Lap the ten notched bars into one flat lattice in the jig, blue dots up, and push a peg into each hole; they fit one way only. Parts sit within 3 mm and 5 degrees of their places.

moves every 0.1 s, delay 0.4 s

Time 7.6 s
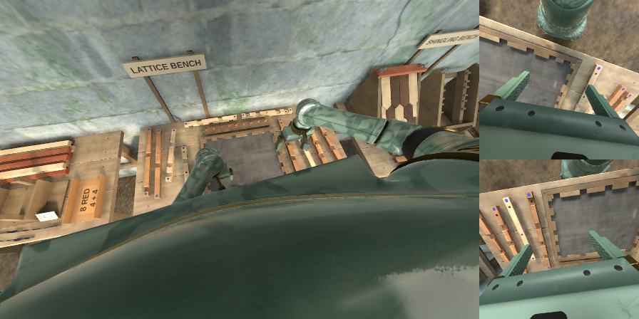C566 R557659336501600499403500474110e608579290 L477671298500600499403500475110e445610233 E484566

hold
L500500501
L499500505501503499500e492499505
L497501511503506498500e480498513
L493503515503509497500e468496521
L485505517503511497500e458491527
L472507518502510498500e450484531
L457509517499508499500e444476533
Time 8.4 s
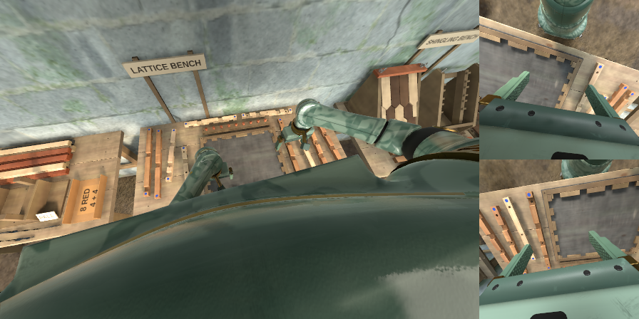C566 R557659336501600499403500474110e607579291 L476671301501600501402501479110e441610236 E484566

L441508515497504500500e440469532
L426504513497499501500e440462527
L418498511497495501500e445458519
R500499499 L417493510498491501500e452458513
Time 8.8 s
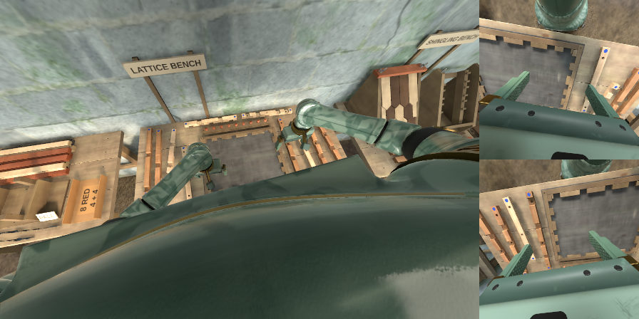C566 R557659336501600499403500474110e608579290 L464675308504600503400504493110e421603250 E484566

L425490508499489502500e462463508
L440489505500490502500e472470504
L460490503500493501500e482480501
L480494501500496500500e491490500
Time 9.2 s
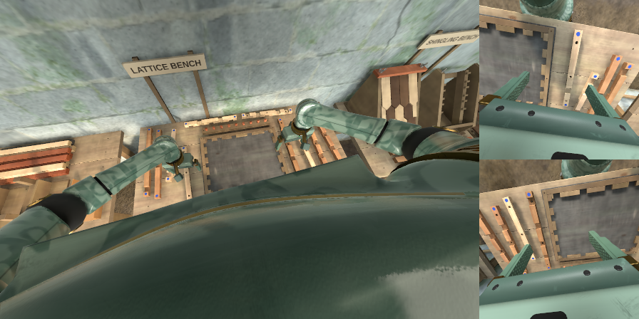C566 R558659336501600499403500474110e608579290 L430675314502600499401501486110e397586259 E484566

L494498500
hold
hold
hold
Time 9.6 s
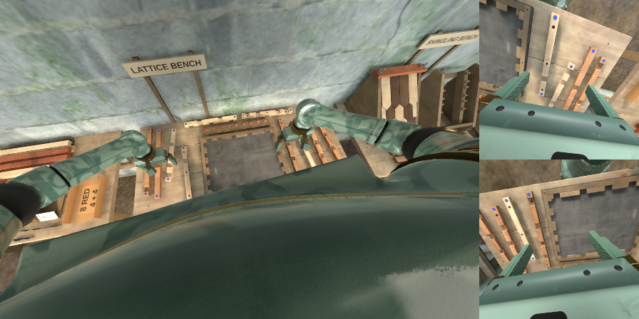C566 R558659336501600499403500474110e608579290 L411671316500600500403500475110e388576260 E484566

hold
R499500504
R497500510
R494499519
R492499527
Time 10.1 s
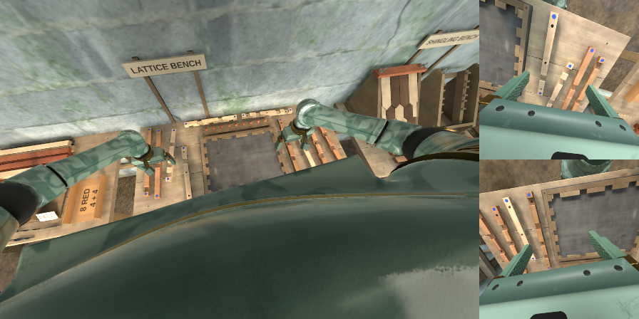C566 R558659336501600499403500474110e608579290 L410671316500600499403500475110e388576260 E484566

R491499531
R492499529
R494499521
R496499513
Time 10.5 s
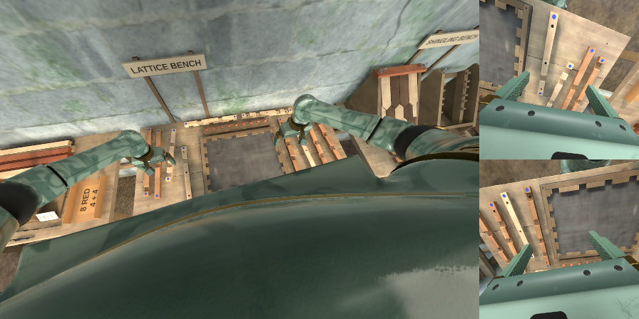C566 R555659344501600499403500474110e602581295 L410671316500600499403500475110e388576260 E484566

R499499506
hold
hold
R500500499
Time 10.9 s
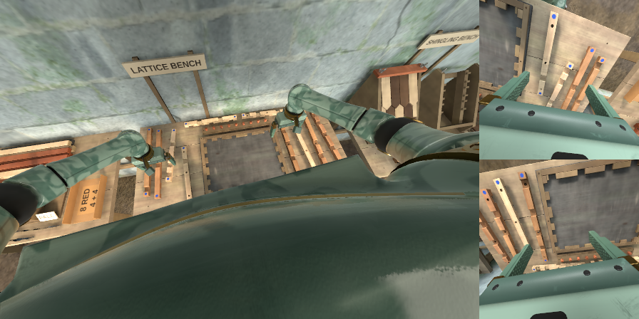C566 R553659353501600499403500474110e595582300 L411671316500600499403500475110e388576260 E484566

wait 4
Re501502500 Le499501500
L500499500
Re503504501 Le497503499
Re504505501 Le496504499
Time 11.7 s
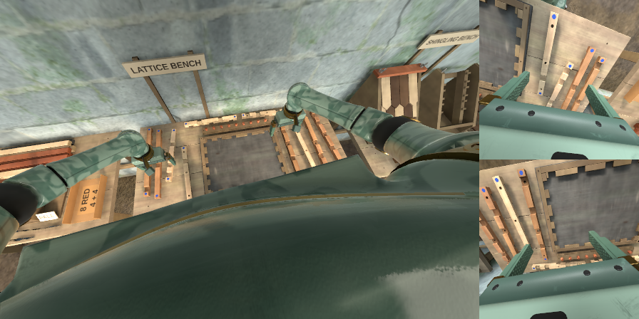C566 R553659354501600499403500474110e595582300 L411671316500600499403500475110e388576260 E484566

Re504505501 Le495504499
Re504505501 Le496504499
Re504506501 Le496505499
Re504507501 Le495506499
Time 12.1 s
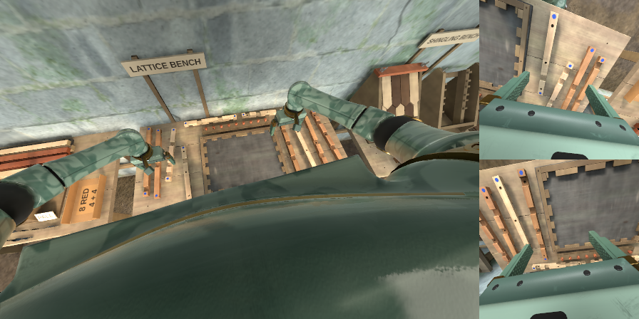C566 R552656354500600499403500474110e596581300 L411668316500600499403500475110e387575259 E484566

R500499499e504508501 Le494506498
Re505508502 L500499500e494507498
Re505508502 L500499499e494507498
Re505509502 Le494508499
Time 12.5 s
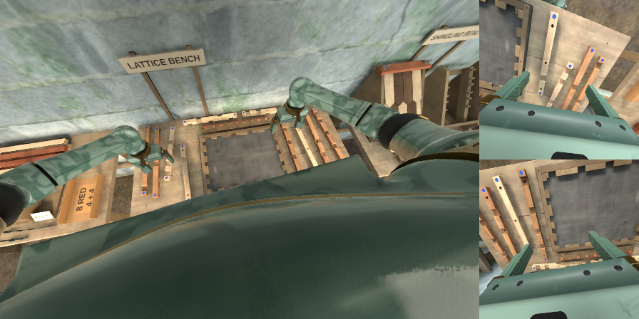C566 R553652354500600499403500474110e598579301 L411664316500600499403500475110e385573259 E484566

Re505510502 L500499500e494508499
Re505510503 Le494509499
R500499500e505510503 Le494509499
Re505511503 Le494510499
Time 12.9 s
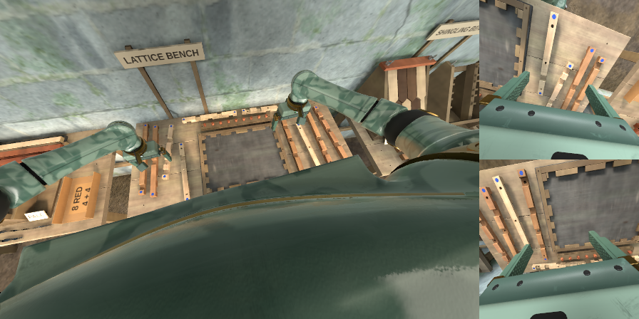C566 R553645354500600499403500474110e600577301 L411657316500600500403500475110e382569258 E484566

Re505511503 Le494510499
R500499499e505511503 Le494510499
Re504511503 Le494510499
Re504511504 Le494510499
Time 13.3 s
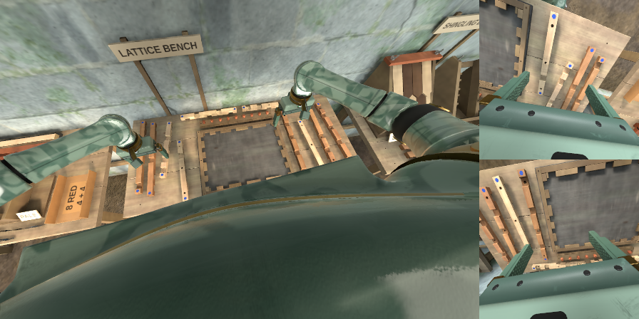C566 R553637353500600499403500474110e602573302 L411649315500600500403500475110e379565257 E484566

R500500499e504511504 L500499499e494511499
Re504511504 Le495511499
Re503511504 Le495510500
Re503511504 Le495510501
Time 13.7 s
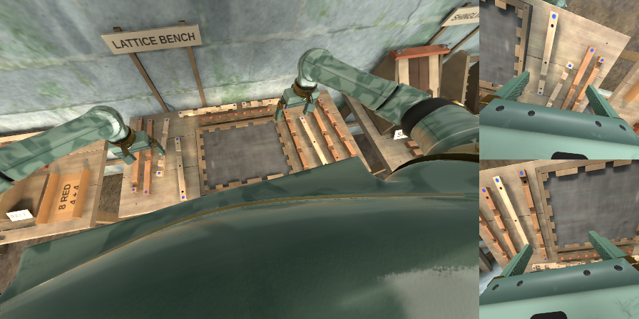C566 R553628353500600499403500474110e605569303 L411640315500600500403500475110e376561256 E484566

R501500499e503511504 Le495511500
Re503510505 Le496511500
Re502510505 Le496511501
Re502510505 Le496511501
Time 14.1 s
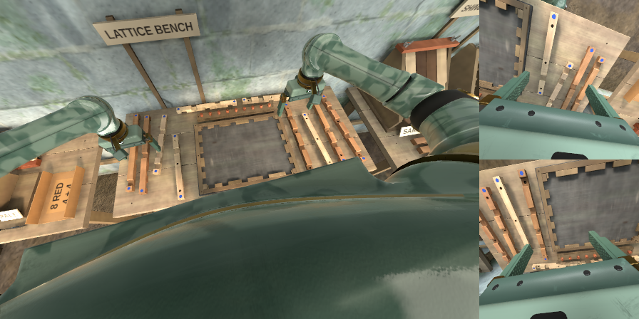C566 R553619352500600499403500474110e606565304 L411631314500600500403500475110e374556255 E484566

R500500500e502510505 Le496511501
Re502510505 Le496511501
Re502510505 L500500499e496511501
R501500499e502510505 Le496511501
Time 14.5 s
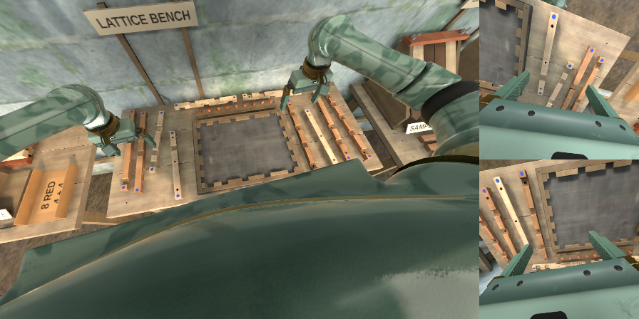C566 R553610351500600499403500474110e608561304 L411622313500600500403500475110e372552254 E484566

R501501499500500499500e501510505 Le496511502
Re501510505 Le497511502
Re501509505 Le497510502
Re501509505 Le497510502
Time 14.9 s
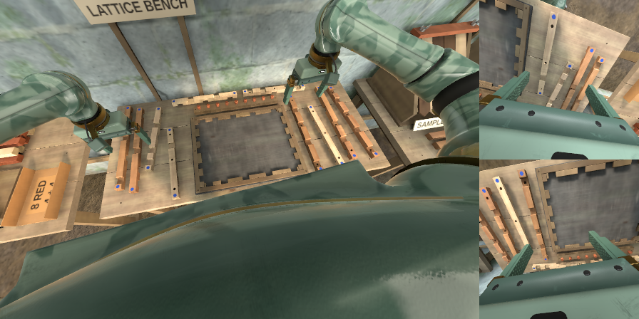C566 R554600349500600499403500474110e610556305 L412612311500600500403500475110e371548252 E484566

R500500499e501509505 Le497510502
Re501509505 Le497511503
Re501509505 Le497511503
Re501509505 L500500499e497511503
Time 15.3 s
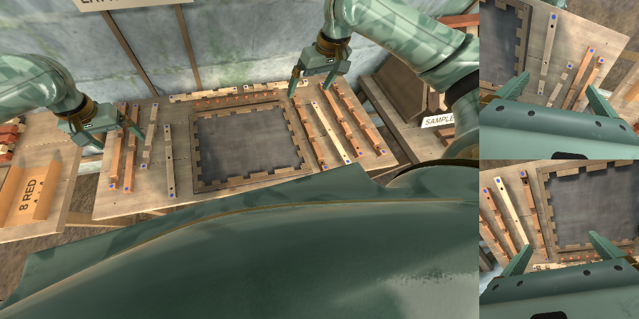C566 R554592348501600500403501474110e611551305 L412603310500600500403500475110e370544251 E484566

Re500509505 L500500499e497510503
Re500508505 Le498509503
R500501499e500506504 Le498508503
Re500506503 Le499507503
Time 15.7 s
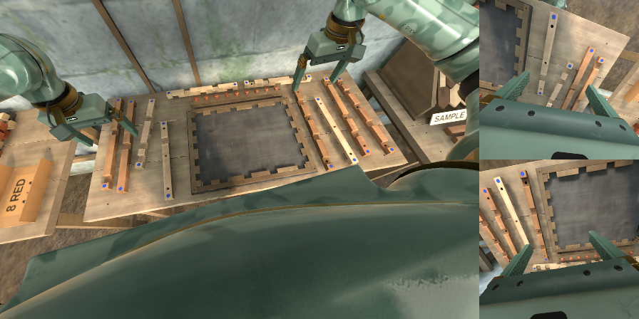C566 R555582345501600500403501474110e612546305 L413594307500600500403500475110e369539250 E484566

Re500505503 L500501500e499506502
Re500504503 L500501500500500501500e499505502
L500501499e499505502
Le499504501
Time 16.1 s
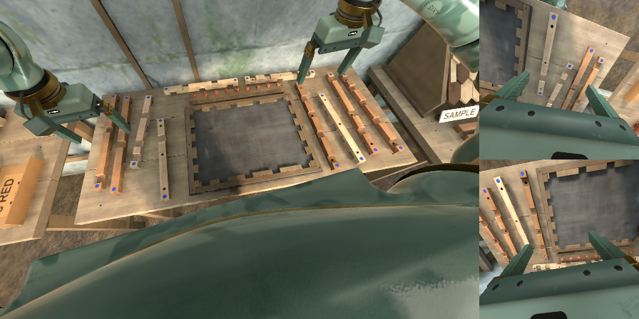C566 R555575343501600500403501474110e613542305 L413587305500600499403500475110e369536248 E484566

hold
Re500503502 Le499503501
R500501500
L500501500
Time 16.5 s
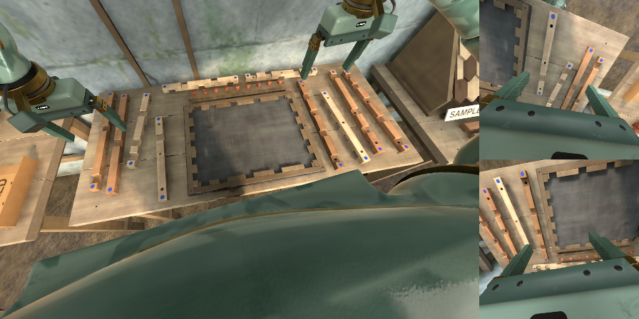C566 R556571342501600500403501474110e613539305 L414583304499600500403499475110e369533248 E484566

hold
hold
R500500499
hold
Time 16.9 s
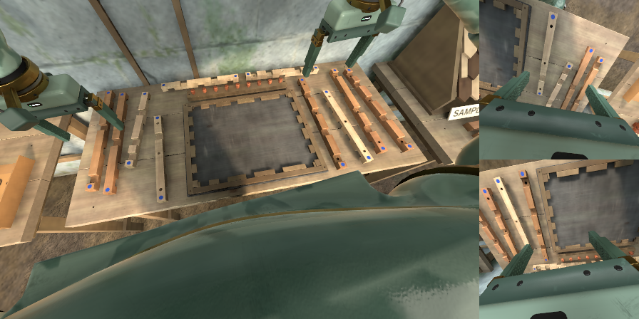C566 R556569341501600500403501474110e613538304 L414581303499600499403499475110e369532247 E484566

hold
hold
R500502500 L500502499
R500508500499500500500e502498500 L500508500e499505501
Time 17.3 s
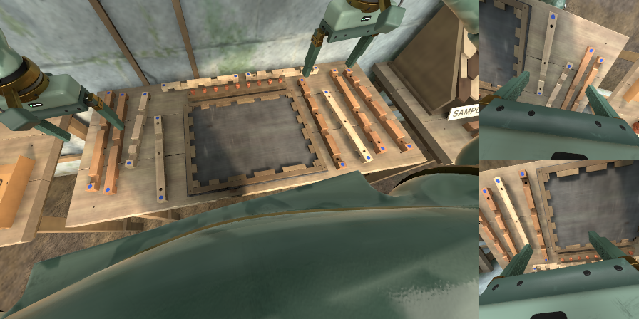C566 R556569341501600500403501474110e613538305 L414581303499600499403499475110e369532247 E484566

R500516500e504501500 L500516500e498511502
R500522501e504509500 L500522501e497517502
R500525501e504512500 L500525501499500499500e497518502
R500524499e503514501 L500524499e497519502
R501520499e502517502 L500520499500500500500e497519502
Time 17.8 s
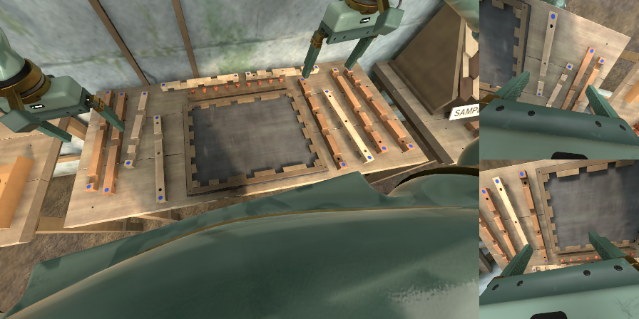C566 R556570340501600499403500474110e614535304 L414582302499600499403499475110e369531247 E484566

R500518499e502516502 L500517500e497517502
R500518499e501515503 L500517500e497517503
R500519500e502518503 L500519499e497519503
R500520499e502520503 L500521499e496520503
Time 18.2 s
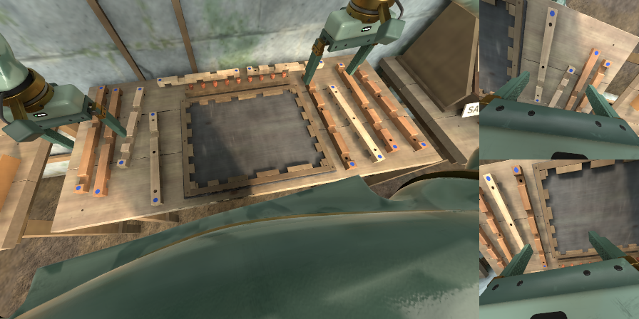C566 R557572337501600499403501474110e617533300 L415584299500600499403500474110e368531244 E484566

R500518499e502519503 L500519499e496519503
R501513499e502516503 L500513499e497517502
R501505499 L500505499501500500500
hold
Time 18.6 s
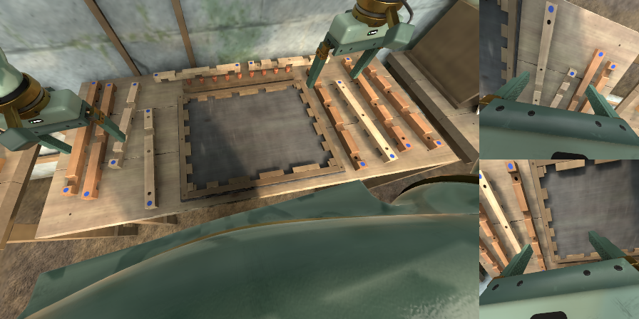C566 R558571333501600499403500474110e619531297 L416583295500600499403500475110e368530241 E484566

hold
R500501499500500500500
hold
hold
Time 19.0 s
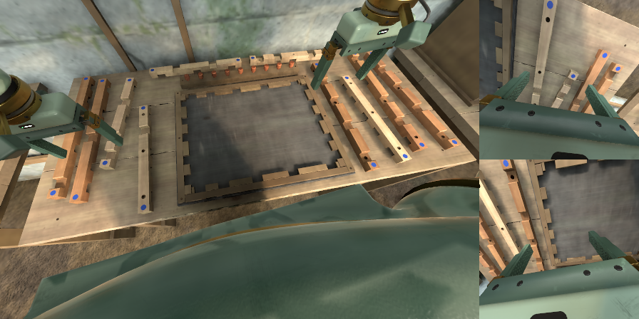C566 R559569330501600499403500474110e620530295 L417581292500600500403500474110e367529239 E484566

L501499499 B500498507
B500492521
L500500500 B500485538
B501481551
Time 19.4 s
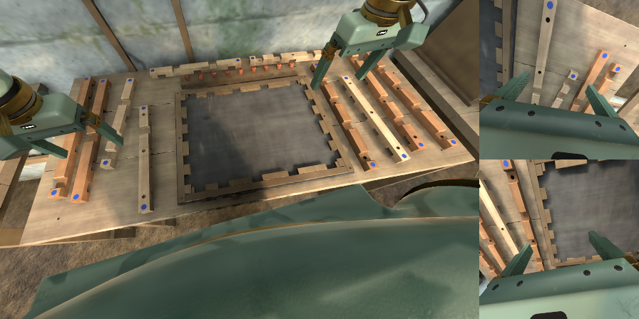C566 R559569330501600499403500474110e620530295 L417581292500600499403500474110e367529239 E484566

B501479559
B501479558
B501481551
B500486538
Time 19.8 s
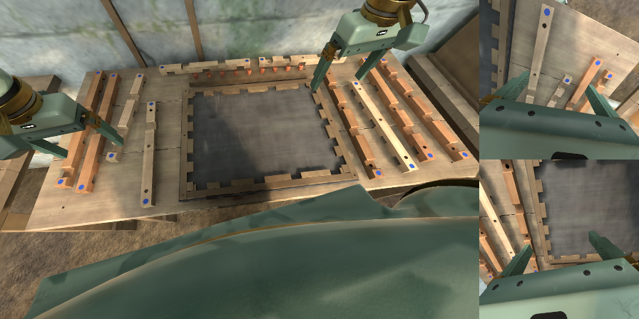C566 R559569330501600499403500474110e620530296 L417581292500600499403500474110e367529240 E484566

B500492520
hold
hold
hold
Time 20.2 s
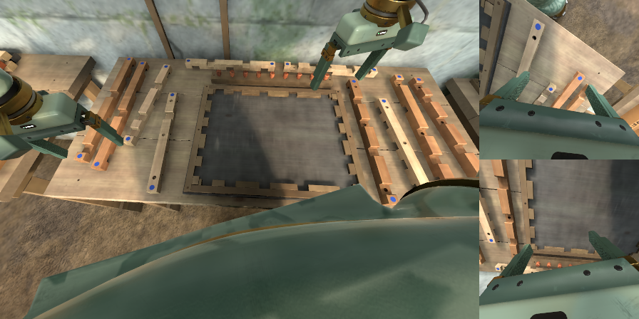C566 R559569330501600499403500474110e620530295 L417581292500600499403500474110e367529239 E484566

hold
E503498
E520485
E544466
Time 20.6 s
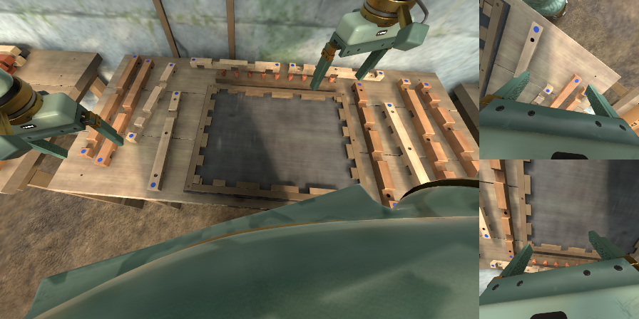C566 R559569330501600499403500474110e620530296 L417581292500600499403500474110e368529240 E484566

E561453
E557456
hold
hold
hold
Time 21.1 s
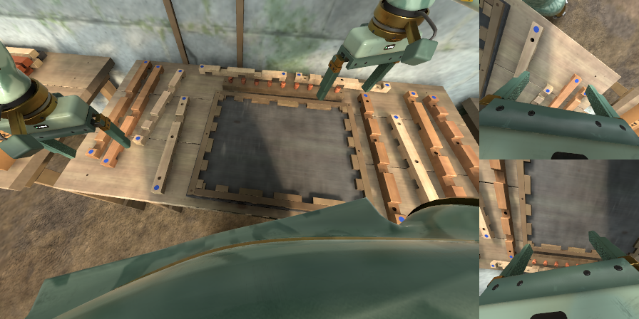C562 R569571322501600499401500485110e626531281 L424583300500600499401500485110e369531253 E491561

hold
hold
hold
hold
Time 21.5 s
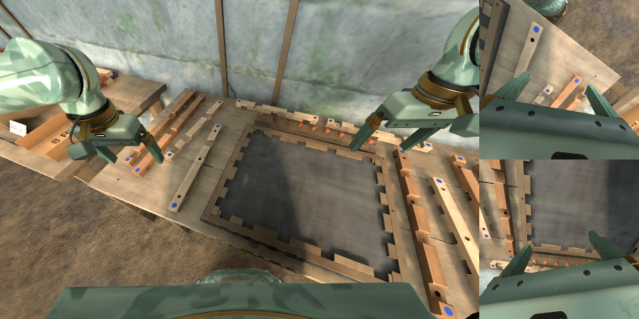C554 R582573308500600499400500501110e632534258 L435585309500600499400500501110e374533271 E500554

R506501497 L499500506500500500494
R514503494500500500490 L499501514500502500477
R526506489500501500500 L498503526500506500500
R537508484500502500489 L497504538500510500476
R546511480500503500500 L496505549501514500500
R552513478500504500490 L495506557501517500481
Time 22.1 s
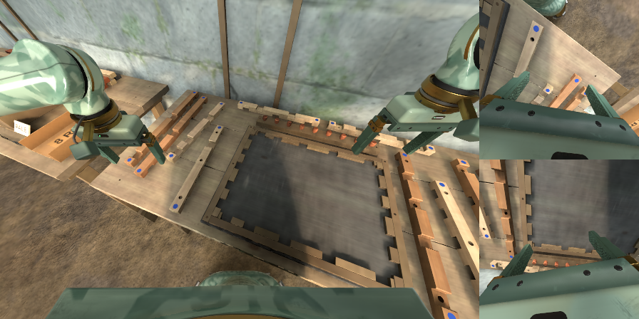C554 R585573307500600499400500501108e633534254 L435585311500600499400500502096e375533273 E500554

R556513477500505500500 L495506561501518500500
R555513477500505500489 L495507559501518500500
R555513477500505500500 L495506553502515500500
R555513477500505500489e497501464 L496505544502511501500
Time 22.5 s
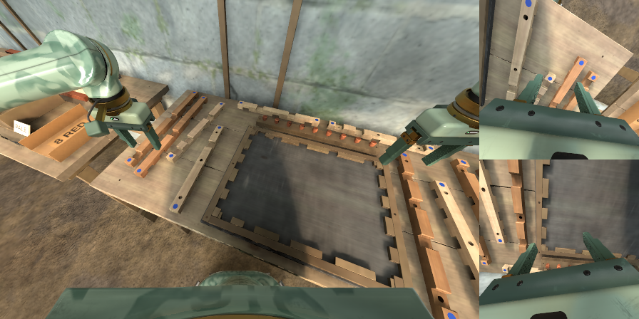C554 R602578299500600499400500504079e638535234 L434587330500600499402500519049e382536283 E500554

R556513476500505499500e496503470 L497503531501506501500
R556513477500505499490e496503476 L499502519
R555513477500505500500e496503481 L499500509
R555513477500505500497e497504487 L499500503
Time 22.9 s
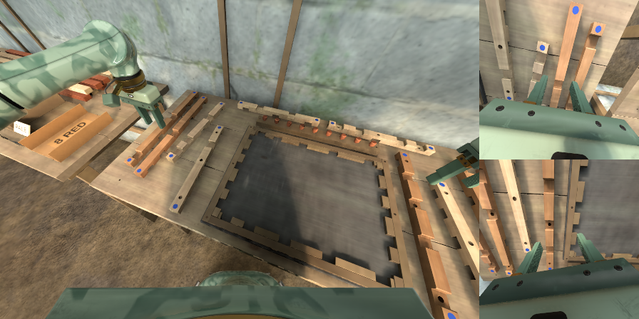C554 R627584288499600499401499512058e637534215 L432590354500600499409501542044e396540294 E500554

R554513478500505499500e498504492 L500499500501500500500
R555513478500505499500e499504497
R554515479500504499500e501505504
R551519481500504499500e502506509 L500500500
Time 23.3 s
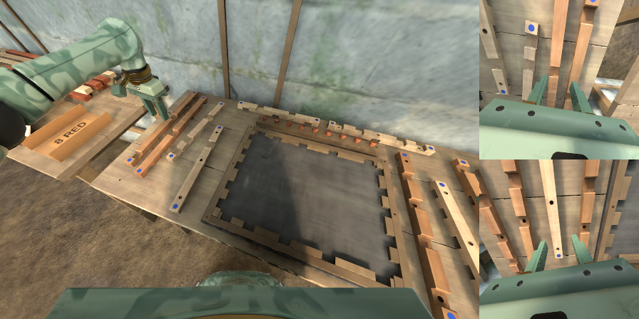C554 R652590277499600499402499520044e636536207 L431591361500600499411500545044e401541296 E500554

R543523484
R534525487500501499500
R522520493
R511513497
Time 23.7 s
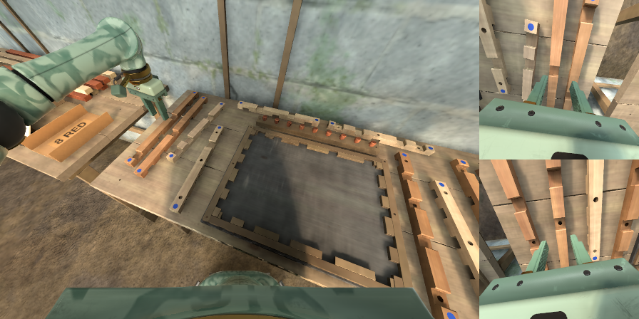C554 R676597267499600499404499527044e636538208 L431591361500600500411500546044e400541296 E500554

R504506500
hold
hold
R500499500
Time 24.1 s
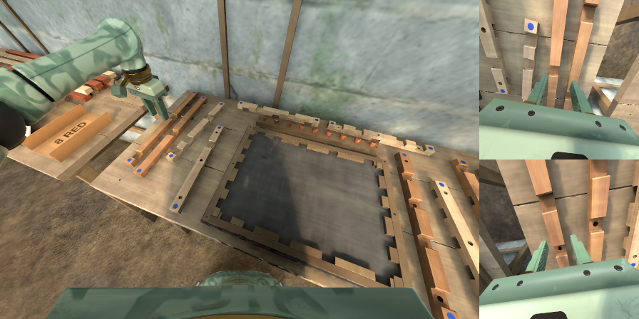C554 R688607262499600499404499529044e637539213 L431591361500600500411500545044e400541296 E500554

R500500500
R500502501
R500505502
R499509502501500499500
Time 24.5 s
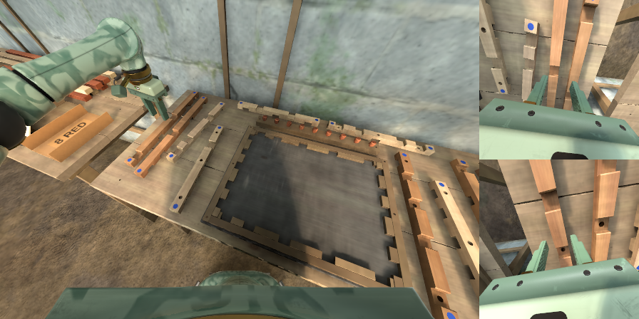C554 R689608262499600499404500529044e637540214 L431591361500600500411500545044e400541296 E500554

R499511501
R500510500
R500508500
R500504500
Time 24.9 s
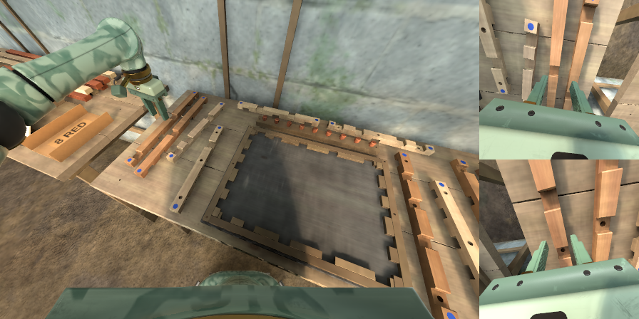C554 R689610262500600500404500528044e637540214 L431591361500600500411500545044e400541296 E500554

R500501500
hold
R500499500500500500460
R500499500500500500460
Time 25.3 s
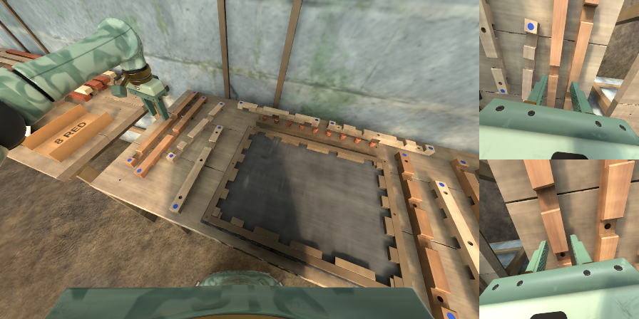C554 R689614263500600500404501529044e637540215 L431591361500600500411500545044e400541296 E500554

R500500499500500500460
R500500499500500500490
R500500499500500500490
R500500500500500500490
hold
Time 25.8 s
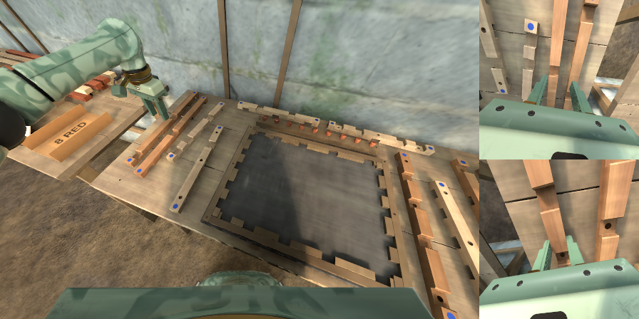C554 R689614263500600500404500529027e637540215 L431591361500600500411500545044e400541296 E500554

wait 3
R500493499
R499485499
R497473500
R494463501500499500500
R484466504500497500500e497499486
R473476507500496500500e497501485
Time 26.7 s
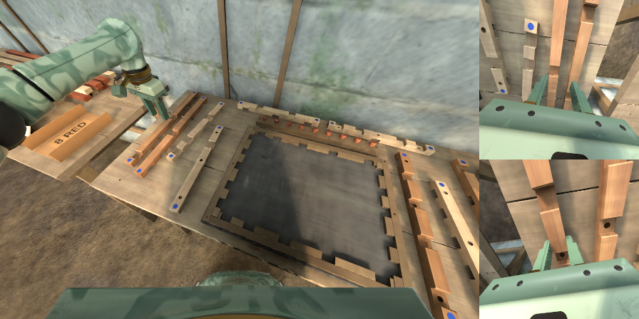C554 R689611263500600500404500529027e637539214 L431591361500600500411500545044e400541296 E500554

R460487512500491501500e495500483
R448495515500485501500e496499485
R441500516500481501500e497500489
R440501516501480501500e498500493
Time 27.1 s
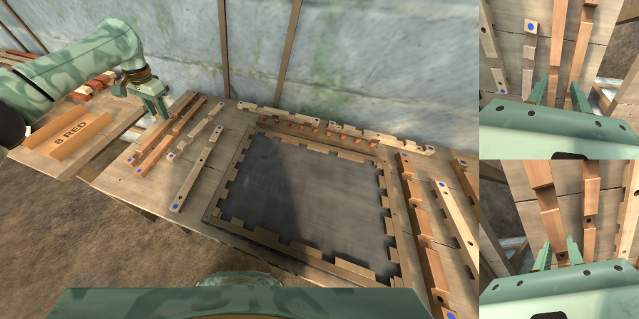C554 R682598265501600500403501525027e636539208 L431591361500600500411500545044e400541296 E500554

R439501517501479501500e499500497
R438501517500478501500e501499503
R438501516500478501500e503499511
R439501517500478502500e505498517
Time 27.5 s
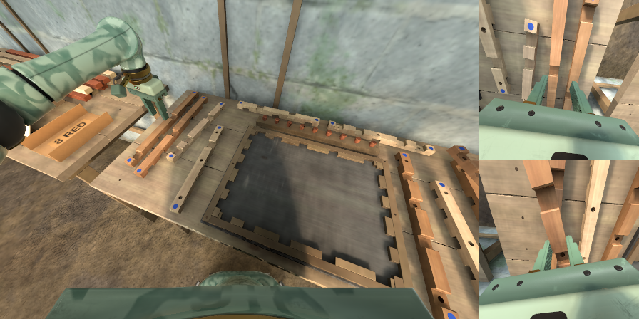C554 R659596272501600500400501499027e634538203 L431591361500600500411500545044e400541296 E500554

R439501517500478502500e506499523
R438501517500478501500e506500529
R439501517500478501500e506500535
R439501516500478501500
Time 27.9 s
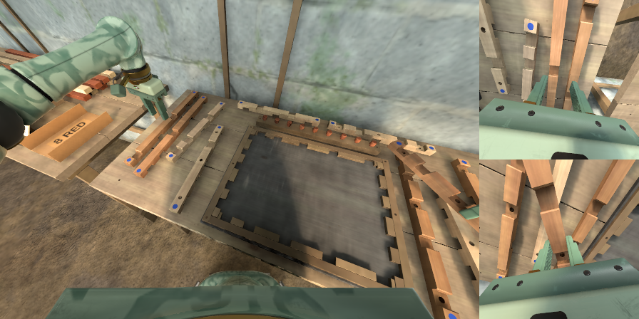C554 R632597280501600501406501466027e636538207 L431591362500600500411500545044e400541296 E500554

R440500516500478501500
R439500516500478501500
R438501516500478501500
R439501516500479501500
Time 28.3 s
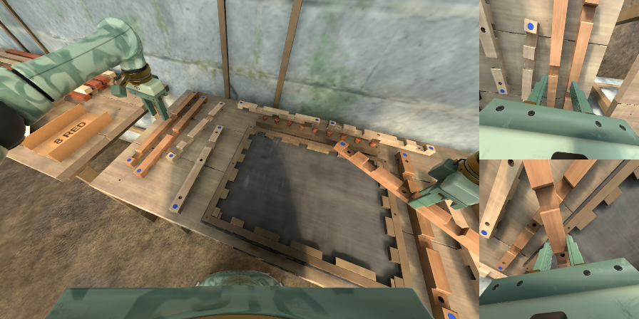C554 R606598288500600501422501437027e638537223 L431591361500600500411500545044e400541296 E500554

R439502517500480501500e480498565
R442505516500483501500
R448508514500489501500
R456511511500494501500
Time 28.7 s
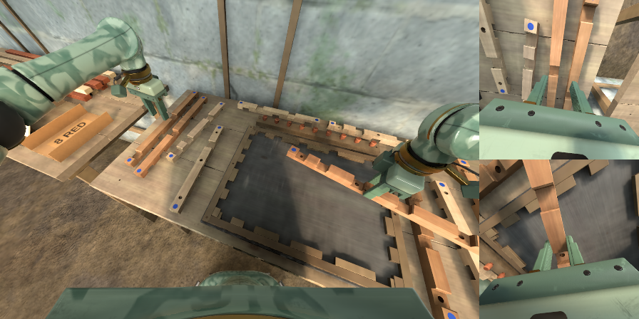C554 R579598296500600500447500415027e635538249 L431591361500600500411500545044e400541296 E500554

R470509508501497501500
R482506505
R491503502
hold
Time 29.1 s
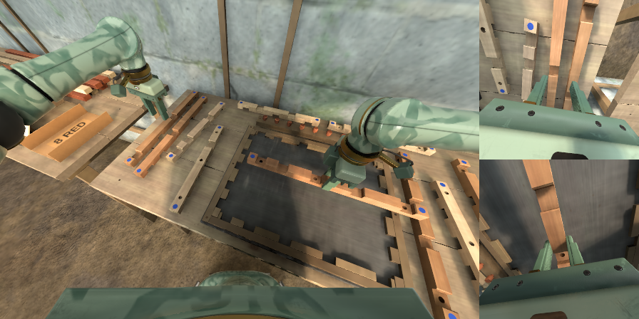C554 R556602303499600500463500407027e623538273 L431591361500600500411500545044e400541296 E500554

hold
hold
R500500499
R499502499499501500500
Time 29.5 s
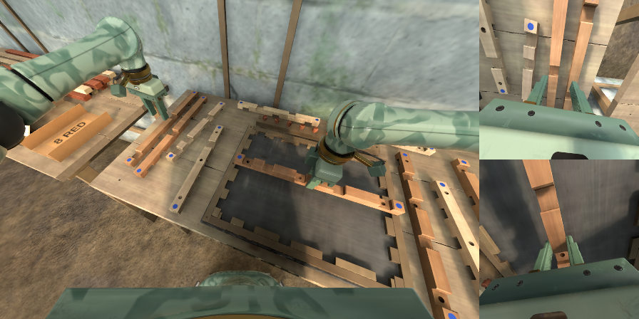C554 R551604304498600501464500407027e619539278 L431591361500600500411500545044e400541296 E500554

R499504499
R500505500
R500504500
R500504499
R500505499
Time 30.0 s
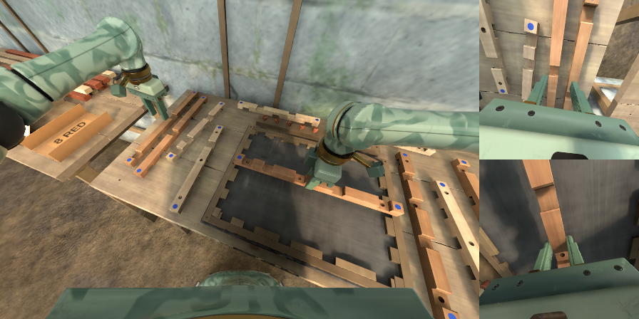C554 R551605304498600500463499407027e619540278 L431591361500600500411500545044e400541296 E500554

R500505500
R500503500
R500503498
R500503498
